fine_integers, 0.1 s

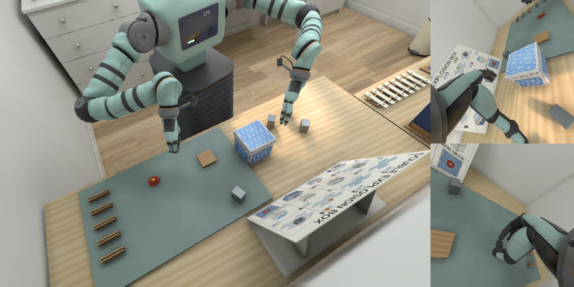R 409 -350 141, 0 0 -100, 74 -68 0, 0, tips 15 29 91, 16 45 92, 5 37 62. L 545 33 154, 0 0 -100, -50 87 0, 81, tips 13 30 90, 18 -108 91, 3 -108 93. Base. Camera 850 -494 740, -49 34 -80, 63 77 -7
40927,-35042,14064,-28759,-12614,41,0,1500,2873,9080,1607,4457,9214,530,3681,6218,54545,3321,15421,-8120,30345,-26,8060,1285,2962,9047,1774,-10777,9136,314,-10818,9273,0,0,0

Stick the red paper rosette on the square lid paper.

40943,-35345,14048,-28632,-12857,43,59,1450,2674,9080,1504,5055,9213,526,3684,6263,54617,3339,15365,-8125,30361,-34,8054,1290,2979,9036,1769,-10811,9192,318,-10791,9256,1,2,0
